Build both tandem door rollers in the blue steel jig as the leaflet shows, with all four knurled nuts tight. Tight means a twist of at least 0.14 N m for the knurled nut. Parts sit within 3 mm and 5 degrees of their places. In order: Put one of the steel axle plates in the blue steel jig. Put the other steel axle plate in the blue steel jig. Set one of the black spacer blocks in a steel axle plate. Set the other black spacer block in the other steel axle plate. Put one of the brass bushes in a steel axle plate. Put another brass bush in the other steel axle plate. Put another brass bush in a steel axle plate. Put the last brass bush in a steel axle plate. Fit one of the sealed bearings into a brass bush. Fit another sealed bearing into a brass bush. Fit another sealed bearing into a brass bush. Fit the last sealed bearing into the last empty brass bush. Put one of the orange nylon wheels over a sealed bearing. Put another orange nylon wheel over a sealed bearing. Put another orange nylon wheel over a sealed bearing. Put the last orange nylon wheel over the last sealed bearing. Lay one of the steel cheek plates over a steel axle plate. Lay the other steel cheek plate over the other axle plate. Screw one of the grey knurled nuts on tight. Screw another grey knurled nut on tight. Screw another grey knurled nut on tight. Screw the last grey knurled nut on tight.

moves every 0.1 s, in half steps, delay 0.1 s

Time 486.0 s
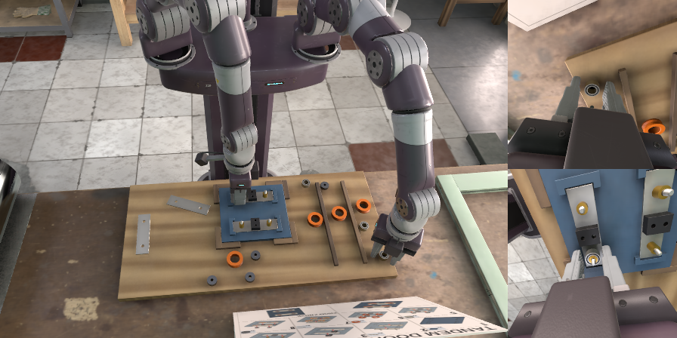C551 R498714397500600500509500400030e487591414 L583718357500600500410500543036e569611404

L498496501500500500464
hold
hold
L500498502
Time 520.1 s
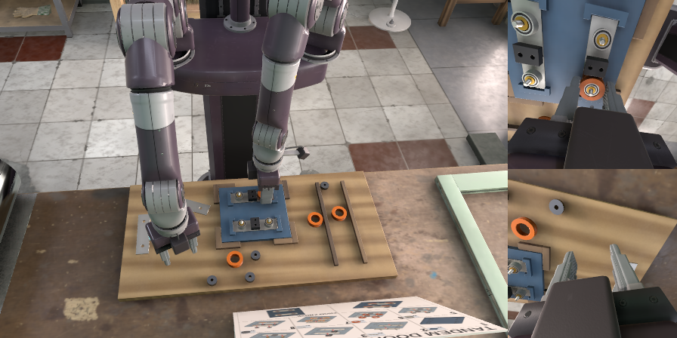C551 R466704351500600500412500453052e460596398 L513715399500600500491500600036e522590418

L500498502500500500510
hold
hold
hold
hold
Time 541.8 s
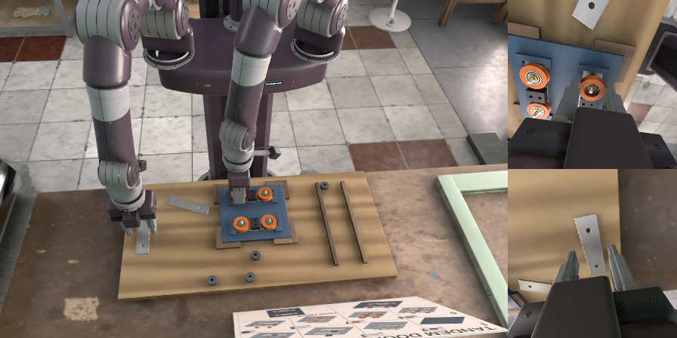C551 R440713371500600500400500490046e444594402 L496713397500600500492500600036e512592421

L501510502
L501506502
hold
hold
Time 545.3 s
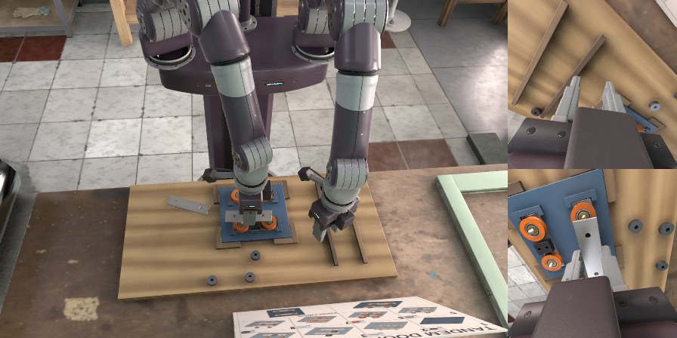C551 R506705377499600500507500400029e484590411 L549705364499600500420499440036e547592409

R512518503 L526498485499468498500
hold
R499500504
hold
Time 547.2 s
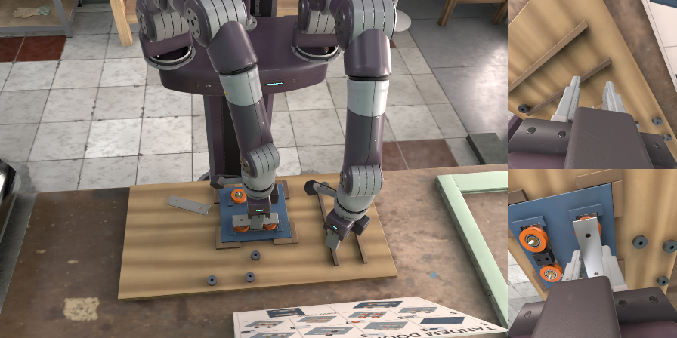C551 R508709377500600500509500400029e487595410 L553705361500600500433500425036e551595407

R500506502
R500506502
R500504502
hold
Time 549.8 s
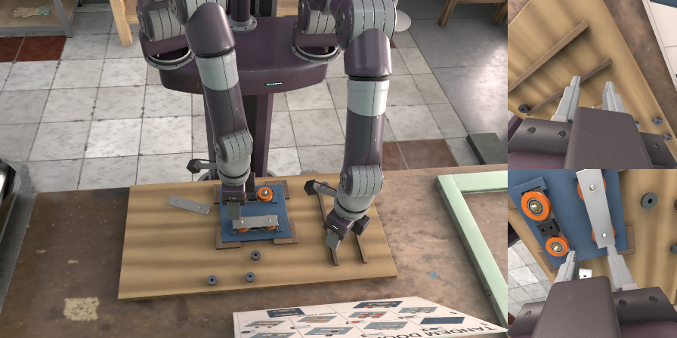C551 R493704382501600500497500400044e479587413 L553705361500600500433500425036e551595407

R405512537500524502500
R409526536502524500500
R416538534502524500500
R434538528500520502500 L500498502
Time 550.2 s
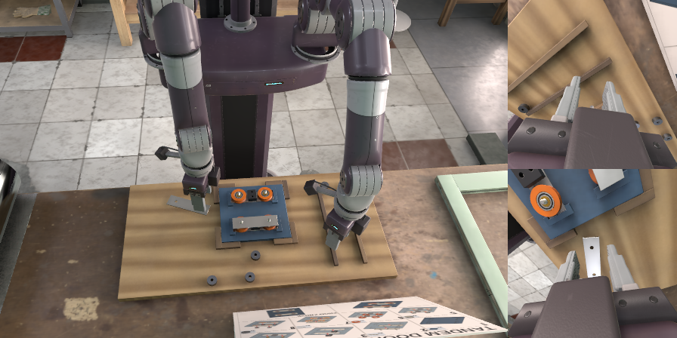C551 R473708390501600500479500402044e468585412 L553705361500600500433500425036e551595407

R454530520500514502500
R477516511
R492506506
hold
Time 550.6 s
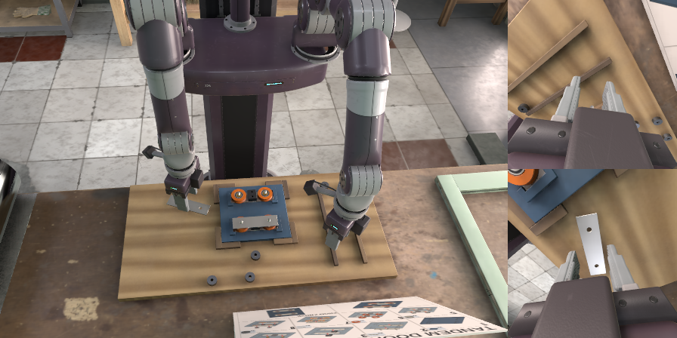C551 R465713393500600500471500404044e462589410 L553705361500600500433500425036e551595407

hold
R498516500
R499530498
R500524498
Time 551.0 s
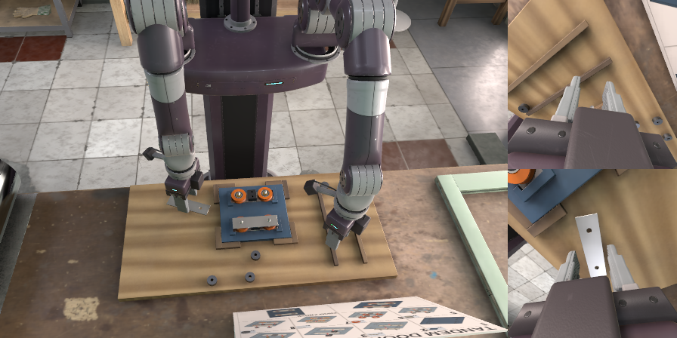C551 R465716393500600500471500404044e462590409 L553704361500600500433500425036e551595407

hold
hold
hold
hold
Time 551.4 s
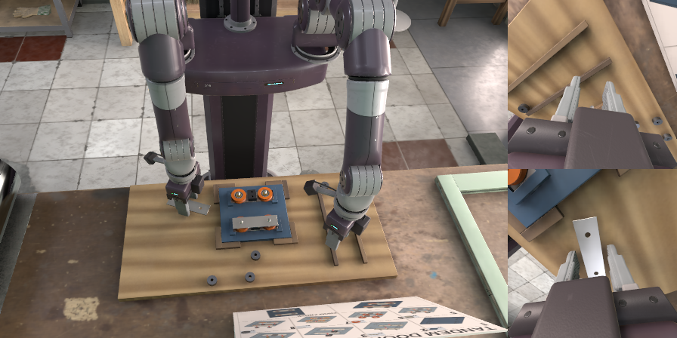C551 R465718392500600500471500404044e462593407 L553705361500600500433500425036e551595407

R500500500500502500460
R500500500500502500460
R500498502500500500468
hold
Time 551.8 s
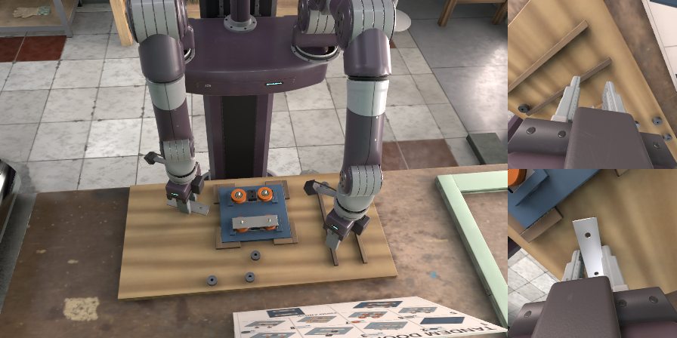C551 R465718392500600500471500404029e462593407 L553705361500600500433500425036e551595407

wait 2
R500474502
R504450501
R526434504500492500500
R554434508500484500500
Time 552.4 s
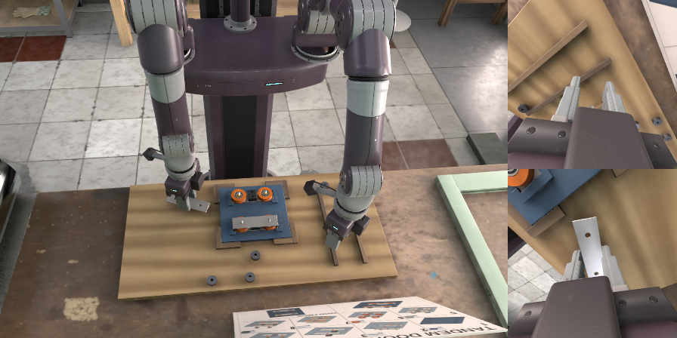C551 R465713392500600500471500404029e462589410 L553705361500600500433500425036e551595407

R581456513500478500500
R599484515502472500500
R608498513502470499500
R606500514500470498500
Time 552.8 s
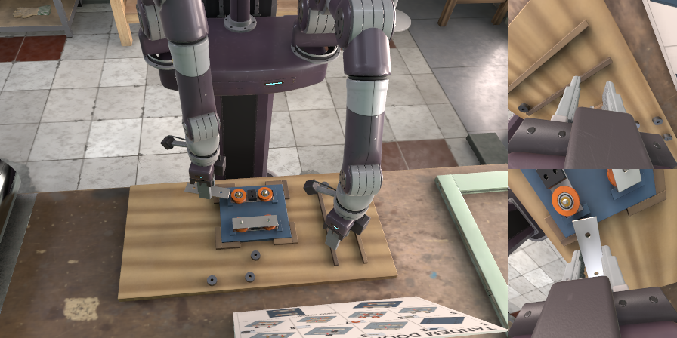C551 R481704394499600500486499401029e473582417 L553704361500600500433500425036e551595407

R597500514500472498500
R585502514500474498500
R557514511500484498500
R529524507
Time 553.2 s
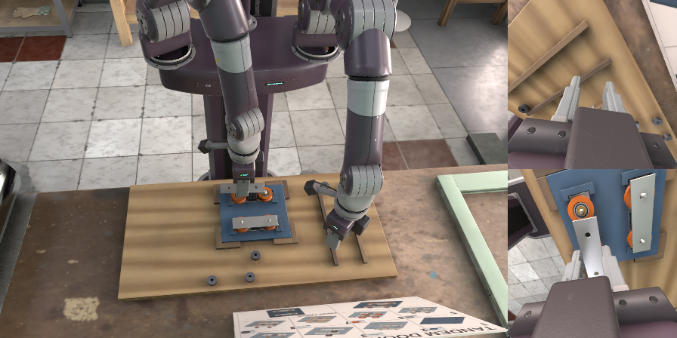C551 R502704397499600500507500400029e486584421 L553705361500600500433500425036e551595407

R512518503
R504506501
hold
hold
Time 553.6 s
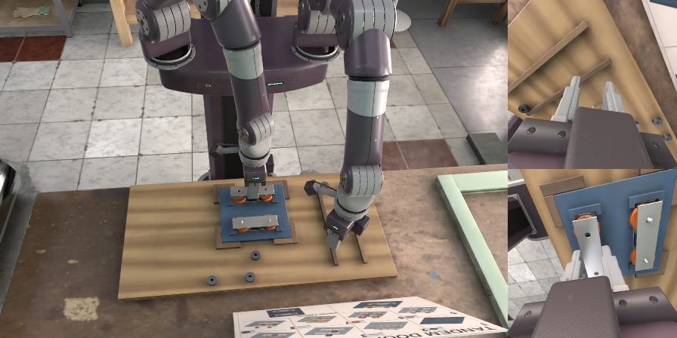C551 R506708397499600500509500400029e489587420 L553705361500600500433500425036e551595407

R498500501
R498502501
R498504501
R498504501
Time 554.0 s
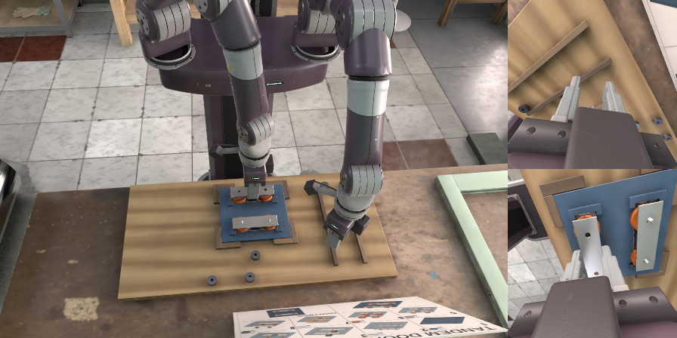C551 R506708398499600500509500400029e489588420 L553705361500600500433500425036e551595407

R500504502
R500506502
R500508502
R498508501
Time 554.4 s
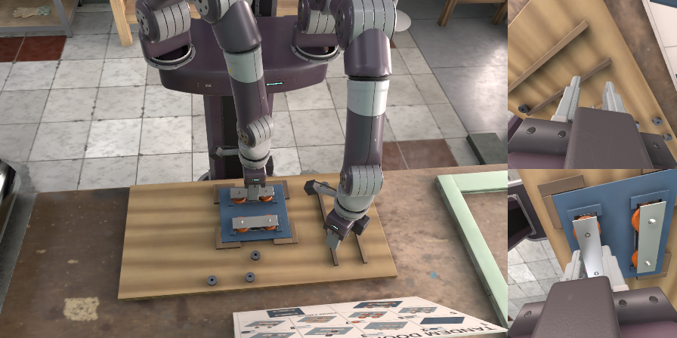C551 R506710398499600500509500400029e489589419 L553705361500600500433500425036e551595407

R498506501
R499502504
R501498504
R497498503
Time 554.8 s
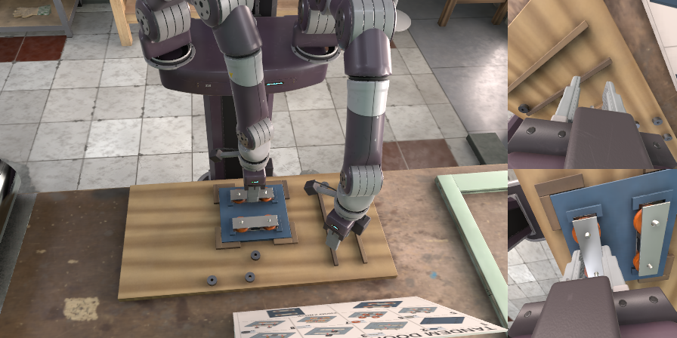C551 R506712398499600500509500400029e490590419 L553705361500600500433500425036e551595407

R496498501
R496498499
R499498498
R500500500
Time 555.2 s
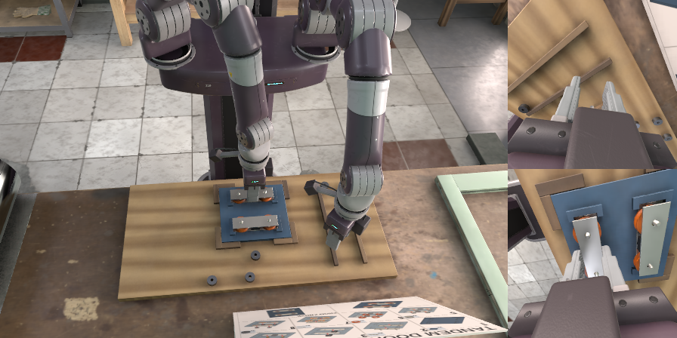C551 R506712398500600500509500400029e490590418 L554705361500600500433500425036e551595407

R499500504
hold
hold
hold
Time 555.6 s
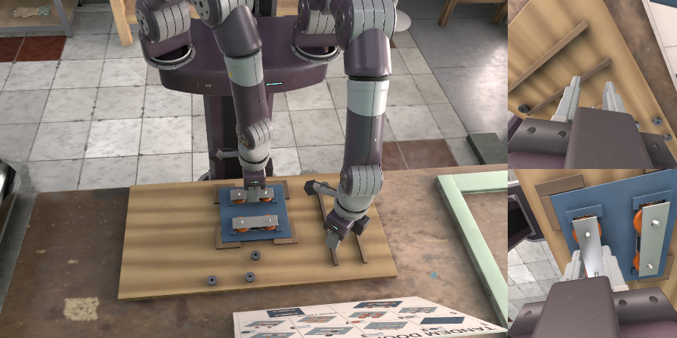C551 R506712397500600500509500400029e490590419 L553705361500600500433500425036e551595407

R498500501500500500510
R498500501500500500509
hold
hold
R500486500
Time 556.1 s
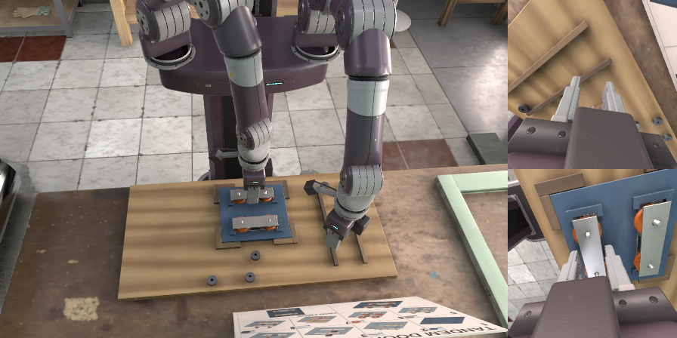C551 R506712398500600500509500400038e490590418 L553705361500600500433500425036e551595407

R498464500
R482456481500496500500
R458466451500490500500
R441482429500484500497 L488498499500494500500
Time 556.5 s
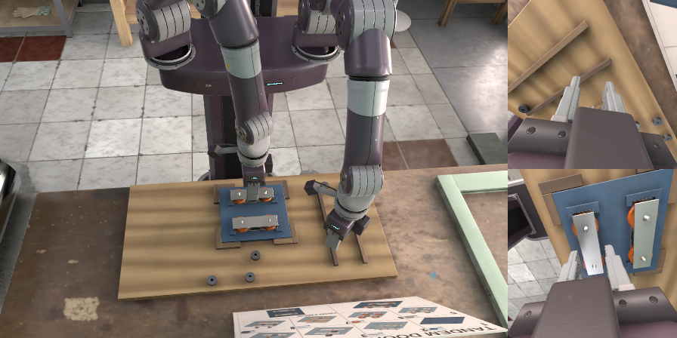C551 R505706396500600500510500401038e487586420 L554705361500600500433500425036e551595407

R435494419500480500500 L466498496500480500500
R433498417498480500500 L441498497500464500500
R433500419498480501500 L419498496500450500500
R432500421498478501500 L405498494500440500500
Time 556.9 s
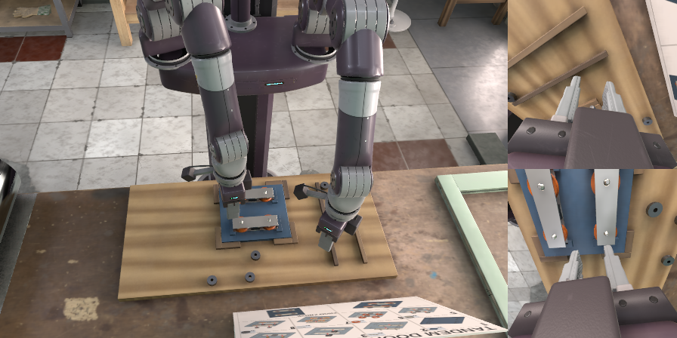C551 R492704379501600500523500403035e477587411 L547705360500600500445500416036e547595407

R433498419498478501500 L399498493500438500500
R433498417498480501500 L399498493498438500500
R433500419500480502500 L401498491498438500500
R433500419500478500500 L405508492500438502500
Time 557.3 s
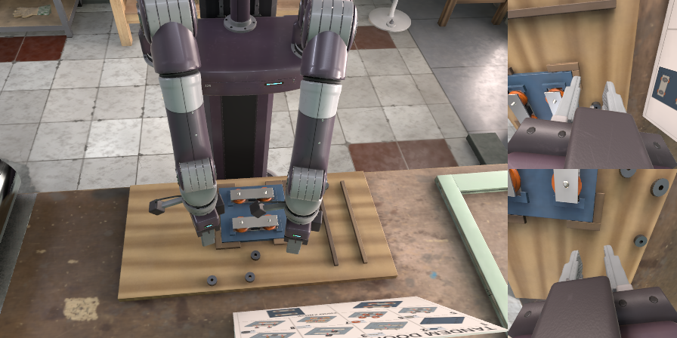C551 R477704361500600500538500408035e467592403 L525704359501600500488500401036e534597406

R435500419498478500500 L411524494500438502500
R443500427498482501500 L435536495498444501500
R455500444498486501500 L467542499498458501500
R473498467498490501500 L491534502500474502500
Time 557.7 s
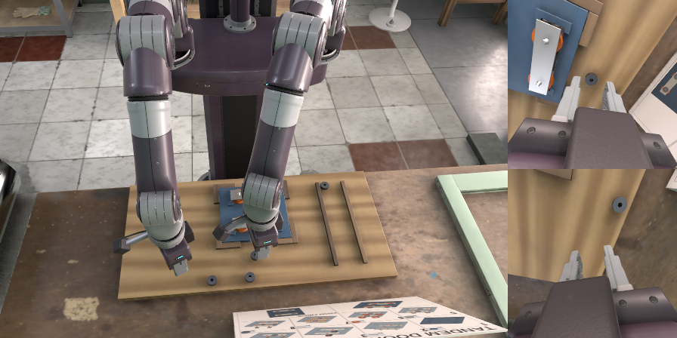C551 R464704344501600501552501415035e458601396 L507709357501600500532500405036e523604406

R491498488
L503502503
hold
hold
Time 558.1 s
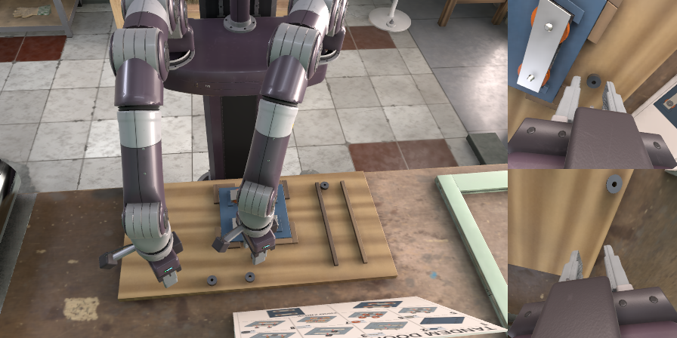C551 R460704339500600500556500417035e456604394 L506714357500600500543500410036e523608405

hold
hold
R504498501 L505498503
hold
hold
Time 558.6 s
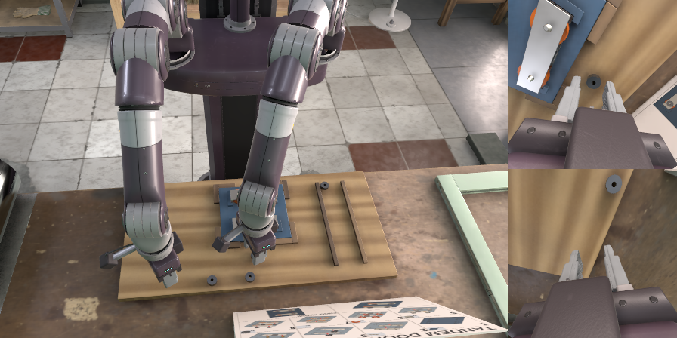C551 R460704339500600500556500417035e457604394 L506714357500600500543500410036e523608405

hold
L502512500
L504524501
R501498502 L504518501
